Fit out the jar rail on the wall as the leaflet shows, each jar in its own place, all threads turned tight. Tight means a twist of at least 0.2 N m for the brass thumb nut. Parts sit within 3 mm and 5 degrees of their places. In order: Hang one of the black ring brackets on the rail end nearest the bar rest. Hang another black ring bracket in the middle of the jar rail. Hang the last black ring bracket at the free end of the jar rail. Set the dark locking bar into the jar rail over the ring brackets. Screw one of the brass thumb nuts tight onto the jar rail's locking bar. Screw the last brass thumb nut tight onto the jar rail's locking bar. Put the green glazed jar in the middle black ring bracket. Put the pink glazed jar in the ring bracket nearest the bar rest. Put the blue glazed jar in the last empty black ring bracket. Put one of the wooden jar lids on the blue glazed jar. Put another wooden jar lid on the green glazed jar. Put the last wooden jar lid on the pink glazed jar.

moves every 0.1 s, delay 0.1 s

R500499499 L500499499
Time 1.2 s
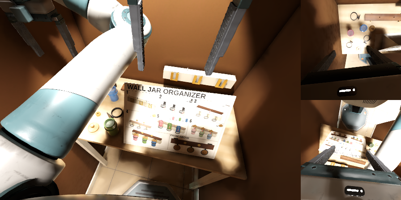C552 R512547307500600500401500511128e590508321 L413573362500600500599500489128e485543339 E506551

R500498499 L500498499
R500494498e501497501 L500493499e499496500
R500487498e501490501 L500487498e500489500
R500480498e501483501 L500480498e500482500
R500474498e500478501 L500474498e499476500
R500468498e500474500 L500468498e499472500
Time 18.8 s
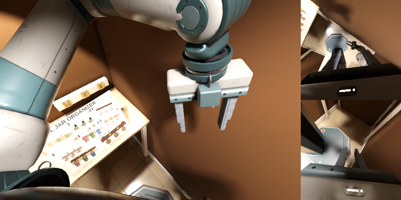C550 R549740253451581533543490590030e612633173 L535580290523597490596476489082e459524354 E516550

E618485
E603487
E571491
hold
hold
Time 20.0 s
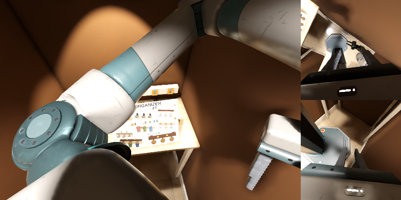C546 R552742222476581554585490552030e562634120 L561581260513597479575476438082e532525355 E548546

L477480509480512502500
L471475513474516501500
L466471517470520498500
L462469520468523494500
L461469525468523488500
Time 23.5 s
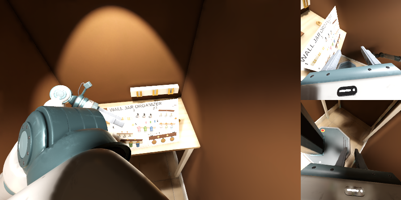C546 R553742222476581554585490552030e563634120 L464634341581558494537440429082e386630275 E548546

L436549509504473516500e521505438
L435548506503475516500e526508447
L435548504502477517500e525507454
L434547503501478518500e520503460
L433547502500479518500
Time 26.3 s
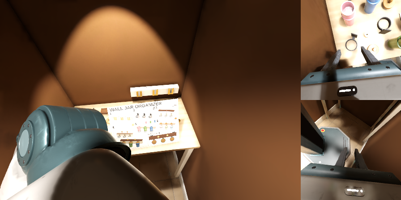C546 R553742222476581554585490552030e563634120 L372693343498594534600501503082e402634241 E548546

hold
hold
L500507508500501500500
L500516515500502499500
L500523519500503499500
L500526518
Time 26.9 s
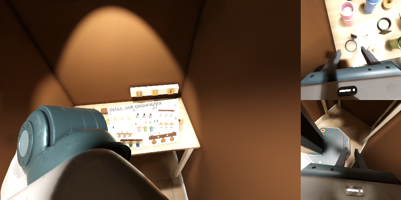C546 R553742222476581554585490552030e563634120 L372695345499594534600501502082e402635243 E548546

L500527515
L501526512
L501523509
L501518508
L500511505
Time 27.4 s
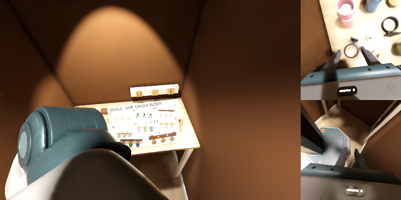C546 R553742222476581554585490552030e563634120 L372706351500594534600500500082e402638249 E548546

hold
hold
hold
L501500500500500500460
L501500500500500500460
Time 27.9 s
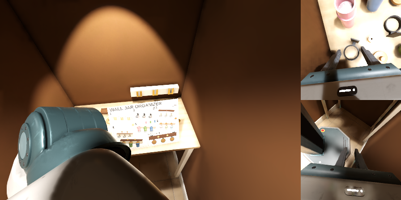C546 R553742222476581554585490552030e563634120 L372709352500594534600500500082e403639250 E548546

L501500500500500500460
L501500500500500500490
L501500500500500500490
L500500500500500500490
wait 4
L508489507500498500500e503504504
L517477515500497500500e504506508
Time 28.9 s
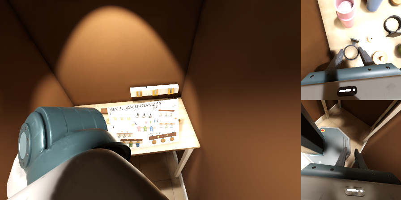C546 R553742222476581554585490552030e563634120 L372709352500594534600500500063e403639250 E548546

L529465525500495500500
L537458532500493500500
L543456536500492500500
L545455539500491500500
L546455539500490500500e509515545
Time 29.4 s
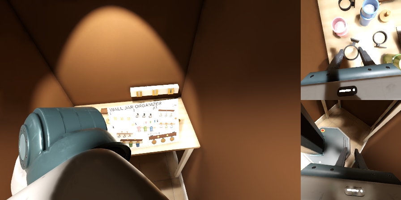C546 R553742222476581554585490552030e563634120 L383696361497594534600500508063e405642256 E548546

L546455539500490500500e511515551
L546456539500489500500
L546456539500489500500
L547457539500489499500
L549459539500488499500
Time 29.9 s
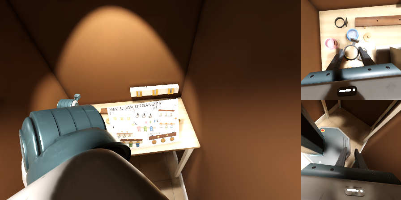C546 R553741222476581554585490552030e563634120 L401678376492594534598501522063e409648276 E548546

L552466538500488500500
L556475538500488500500
L559483538500489500500
L561489539500490499500
L562493539500490499500e530496554
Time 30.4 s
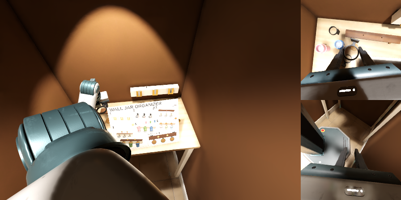C546 R553741222476581554585490552030e563634120 L422666392486594531593501538063e419650301 E548546

L563496540500491499500e516487553
L562497539501491500500e508481553
L562497539501492499500e512480553
L562498539501493499500e525484550
L562498539501495499500e538487547
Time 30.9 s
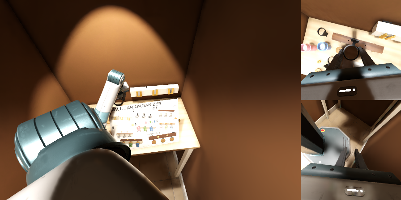C546 R553742222476581554585490552030e563634119 L448665407482594529587501550063e428646323 E548546

L561499538e545489542
L559500536e546489536
L550502531
L540503525
L526503515
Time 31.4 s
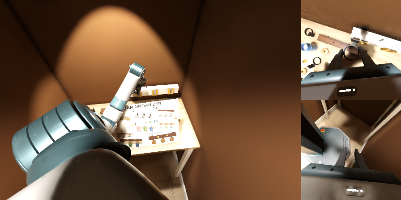C546 R553742222476581554585490552030e563634119 L471665422480594528584501554063e444641340 E548546

hold
L505500502
hold
hold
hold
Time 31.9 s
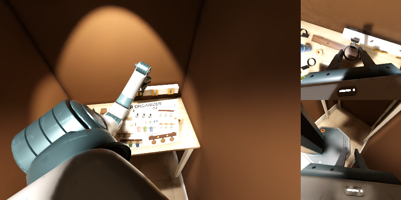C546 R553742222476581554585490552030e563634119 L478666426481594529584500554063e449640343 E548546

hold
hold
L499498498
hold
hold
L499498498
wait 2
L499499499
hold
L500501499499500500500
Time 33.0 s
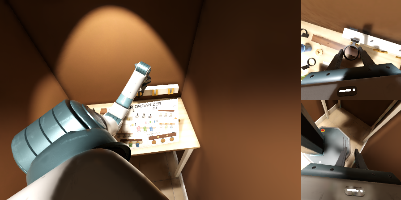C546 R553742222476581554585490552030e563634119 L478666426481594529584500554063e449640342 E548546

L502503500499501500500
L502504500
L501505500
hold
L499502498
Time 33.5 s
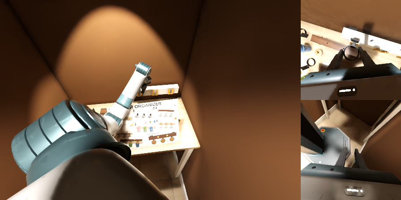C546 R553742222476581554585490552030e563634119 L478668426482594528585501553063e450640342 E548546

L500500499
L501499499
hold
L500500499
L499501498
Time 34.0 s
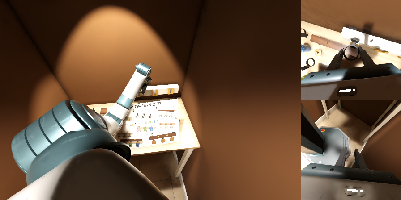C546 R553742222476581554585490552030e563634119 L478668427482594528585500553063e450640342 E548546

L499502498
L499502498
hold
hold
hold
L499505498
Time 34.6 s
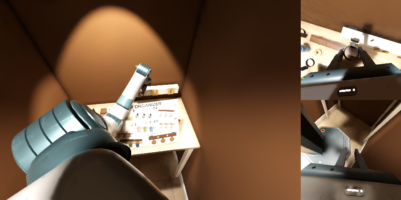C546 R553742222476581554585490552030e563634119 L478669426482594529585500553063e450641342 E548546

L499511498
L499517498
L500520498
L500521498
L500520498
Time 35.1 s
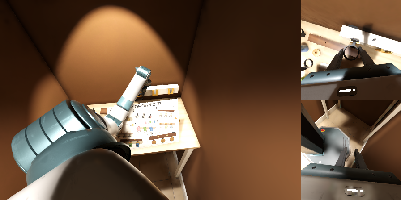C546 R553742222476581554585490552030e563634119 L478674426482594528585501553063e449642340 E548546

L500517498
L500514498
hold
L500504498
hold
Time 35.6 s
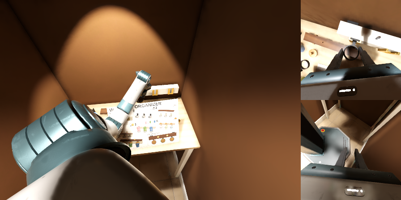C546 R553742222476581554585490552030e563634119 L478681427482594529585500553063e450643338 E548546

hold
hold
L499500498
L499500498499500499513
hold
hold
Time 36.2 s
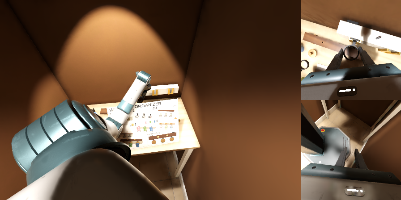C546 R553742222476581554585490552030e563634120 L478681427482594529585500553065e449644338 E548546

hold
hold
hold
L500493498
L502486496
L504475493
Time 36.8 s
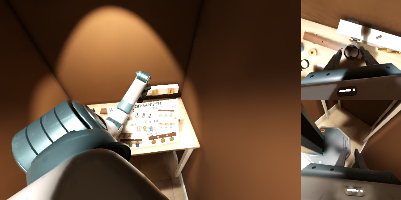C546 R553742222476581554585490552030e563634119 L478680426482594528585500553076e449644338 E548546

L502468490500501500500
L486474490499509500500
L465487491497518499500
L446499492495527498500e435491489
L436504493494534498500
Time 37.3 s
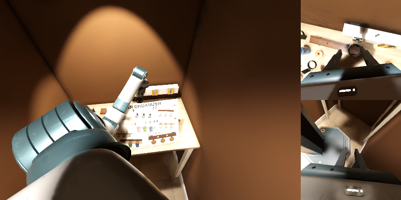C546 R552742222476581554585490552030e562634119 L473672423486595528590501543076e444642338 E548546

L434506493493538498500
L435506493493541499503
L437506493492542499500
L438505493492542500500
L439505493493542501500
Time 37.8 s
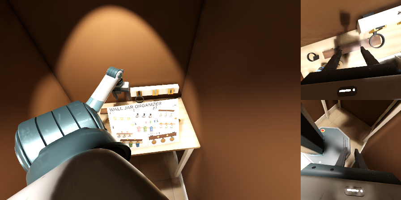C546 R553741222476581554585490552030e563634119 L448675421502598521600500490079e416635332 E548546

L439506493493542502500
L440506493494542503500
L440505493494541504503
L441505493495541505500
L440505494495541506500
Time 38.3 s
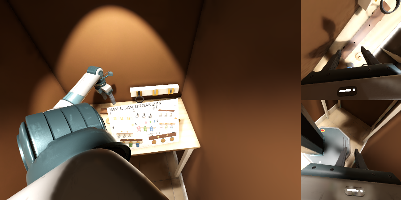C546 R553741222476581554585490552030e563634119 L423678418507599508578500437082e397621331 E548546

L439506494496541507500
L439506496496540507500
L439509497497540507500
L439512499498540507500
L439518498499538507500
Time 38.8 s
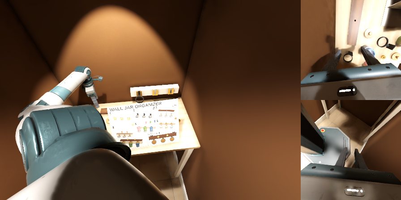C546 R553741222476581554585490552030e563634119 L399682417501600500532500405082e387608333 E548546

L441522497500536507500
L448522496500530506500
L458518497501523505500
L473512497501515504500
hold
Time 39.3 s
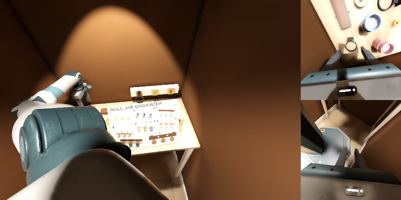C546 R553741222476581554585490552030e564634119 L378690417494600500489500401082e385603334 E548546

hold
hold
L500499499
hold
L500501499
L503509499
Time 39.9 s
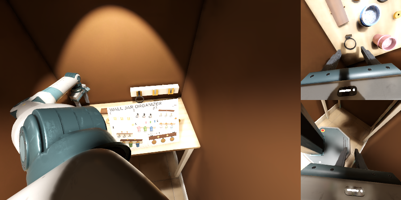C546 R553741222476581554585490552030e563634119 L376691416492600501484500401082e384603333 E548546

L506520499
L506527499
L504530499
L501529500
L500528500
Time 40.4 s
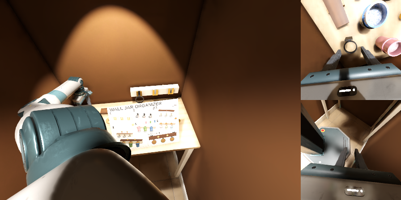C546 R553741222476581554585490552030e563634119 L377700416492600501484500401082e387606334 E548546

L499524500
L499519499
L500511499
L500505499
L500501499
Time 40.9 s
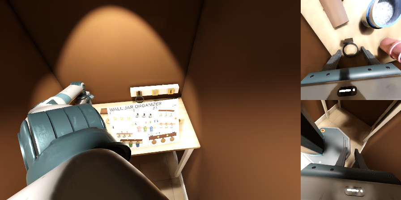C546 R553741222476581554585490552030e563634119 L377709416492600501484500401082e392611337 E548546

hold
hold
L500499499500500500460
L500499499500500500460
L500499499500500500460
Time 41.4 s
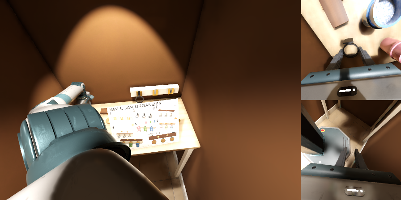C546 R553741222476581554585490552030e563634119 L377709416492600501484500401063e393611337 E548546

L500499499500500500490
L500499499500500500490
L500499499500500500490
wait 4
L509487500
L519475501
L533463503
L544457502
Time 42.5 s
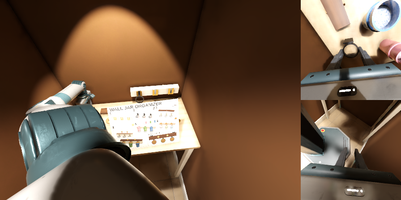C546 R553741222476581554585490552030e563634119 L380705417492600501484500401063e391610336 E548546

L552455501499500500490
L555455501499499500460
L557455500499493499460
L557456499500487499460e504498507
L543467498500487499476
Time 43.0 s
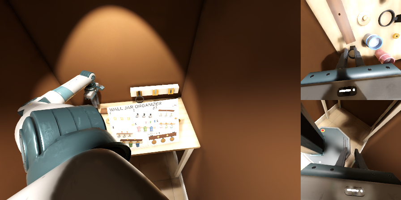C546 R553741222476581554585490552030e563634119 L400688418491600501488500401009e387605335 E548546

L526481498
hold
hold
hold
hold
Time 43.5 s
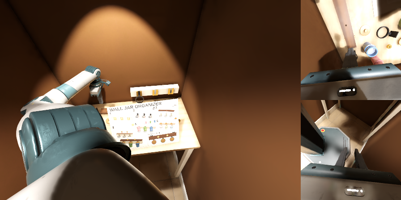C546 R553742222476581554585490552030e563634119 L409682418492600500498500400000e389606337 E548546

L490502499
L478506498500501500540
L464512498500504500540
L456515498500507500540
L453516499500510500540
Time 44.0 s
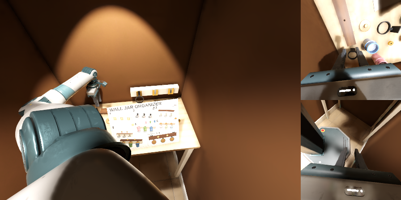C546 R553742222476581554585490552030e563634119 L402684417492600500495500400049e388606336 E548546

L454515499501511500532
L461513500501510500500
L469511500
L480507500
L490503500500502501500
